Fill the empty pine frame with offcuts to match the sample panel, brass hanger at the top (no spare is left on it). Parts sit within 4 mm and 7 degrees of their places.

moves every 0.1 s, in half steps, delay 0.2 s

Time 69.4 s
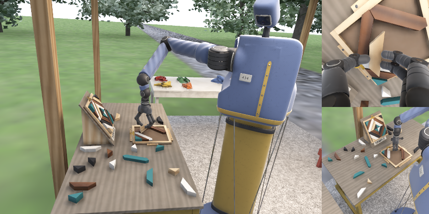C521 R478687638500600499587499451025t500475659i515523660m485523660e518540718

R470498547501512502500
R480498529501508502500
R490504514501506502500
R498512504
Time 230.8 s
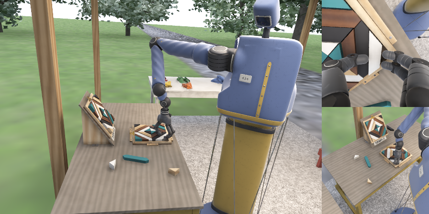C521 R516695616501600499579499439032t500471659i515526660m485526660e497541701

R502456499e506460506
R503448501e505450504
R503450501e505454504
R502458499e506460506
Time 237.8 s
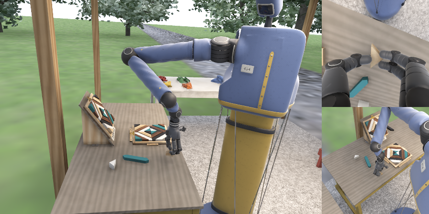C521 R528687557499600500543500410017t500480658i515519660m485519660e457555620

R490496621500470500500e549442655
R491496618500472500500
R491498623500470500500
R492498613500472500500e576440641
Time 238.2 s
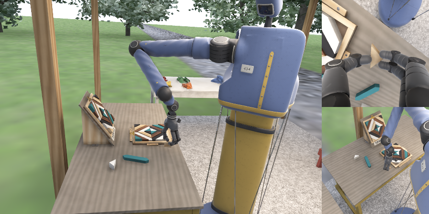C521 R526687580500600500561500421017t500480658i515519660m485519660e464546652

R494496593500476500500e570448614
R495496569498482501500e557456585
R497498549500488500500
R499498529500494500500
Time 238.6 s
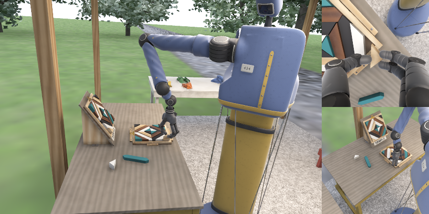C521 R523687604499600500576501434017t500480658i515519660m485519660e478535679

R499496510
R500498504500498500500
hold
hold
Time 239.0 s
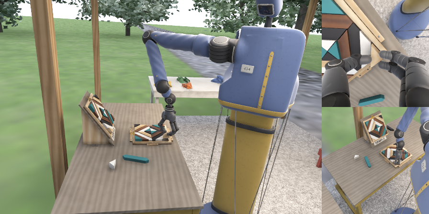C521 R523687611499600500579501439017t500480658i515519660m485519660e484530687

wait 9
R501498497
hold
hold
hold
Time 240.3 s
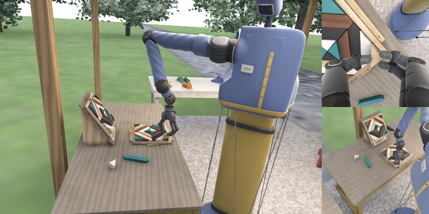C521 R522687611499600500580500440017t500480658i515519660m485519660e484529687

R504504500
R504508500500498500500
R503510501
R501510502
R498512501e492500491
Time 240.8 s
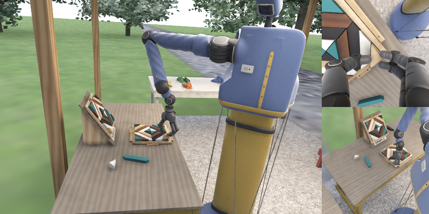C521 R522688611499600500580500440017t500480658i515519660m485519660e483530686

R498516501e487498482
R499514503500498500500
R501510502
R504508500
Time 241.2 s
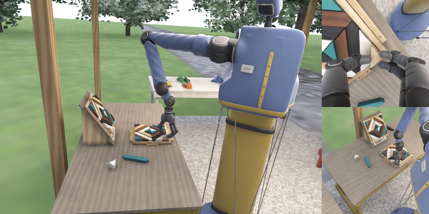C521 R522692612500600500580500440017t500480658i515519660m485519660e481531683

R506510499
R503508498
R503504498
hold
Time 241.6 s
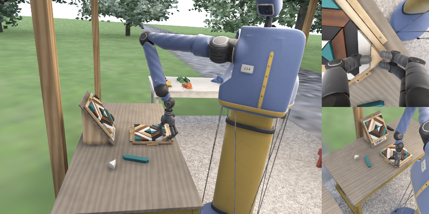C521 R522694612500600500581500441017t500480658i515519660m485519660e479532681

hold
hold
Rt500504498i500496498m500496498
R502496499t500501500i500499500m500499500
R502490499t500498500i500502500m500502500
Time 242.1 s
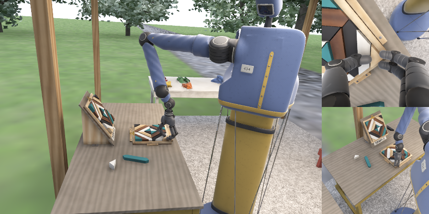C521 R522695611499600500581500441017t500480658i515519660m485519660e479532680

R503482501t500497500i500503500m500503500
R502464508t500495500i500505500m500505500
R500446519t500488501i500512500m500512500
R498432539t500485505i500518507m500519507e568442580
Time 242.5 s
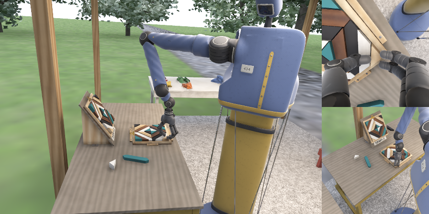C521 R522693612500600500581500441021t500477658i515521660m485520660e480531681

R494428555t500484509i500516508m500516508e588428594
R490432572i500510507e604420596
R491438581i500504503m500504503e610416587
R489444589e618414580
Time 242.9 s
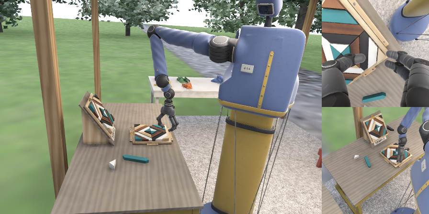C521 R521679621500600500581500441055t500461665i515538667m485538667e493520696

R486454596t500499501e617420569
R483460602t500500499e618424559
R481470618e621430552
R478482636t500501499e618438542
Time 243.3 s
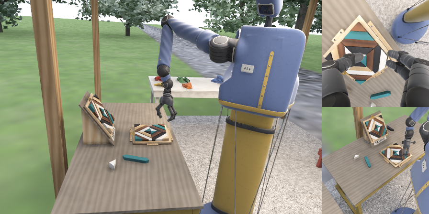C521 R518668641500600500581500441061t500457669i515541669m485541669e517502713

R478492643e602450531
R478496643e585462523
R479496633e566474516
R481498618e516464492
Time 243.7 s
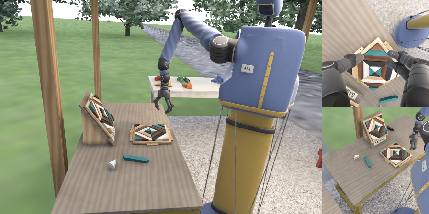C521 R513665666500600500581500441060t500458667i515541669m485541669e542488722

R483498595e465450465
R488496571e438452453
R491496546e445468461
R496496528e464484475
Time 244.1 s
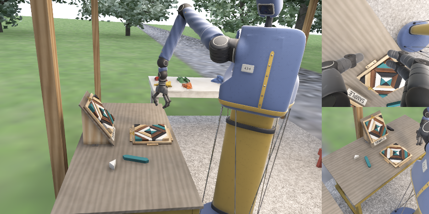C521 R509665693500600500581500441060t500458667i515541669m485541669e548479721

R501498513e478498488
Re488504496
hold
hold
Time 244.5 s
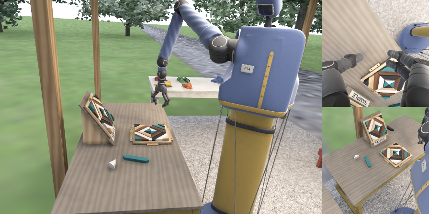C521 R508665701500600500581500441060t500458667i515541669m485541669e540473715

hold
hold
hold
R500496496
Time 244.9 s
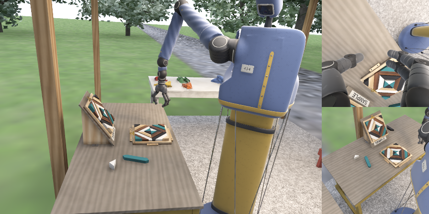C521 R508665701499600500581500441060t500458667i515541669m485541669e540473715

hold
hold
hold
hold
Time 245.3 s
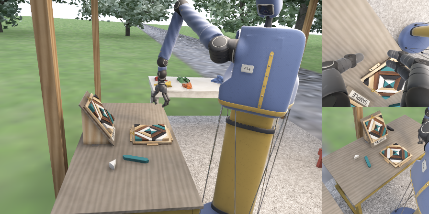C521 R508664700499600500581500441060t500458667i515541669m485541669e540473714

hold
hold
hold
hold
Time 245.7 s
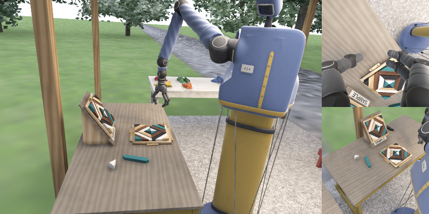C521 R508664700499600500581500441060t500458667i515541669m485541669e540473714

done
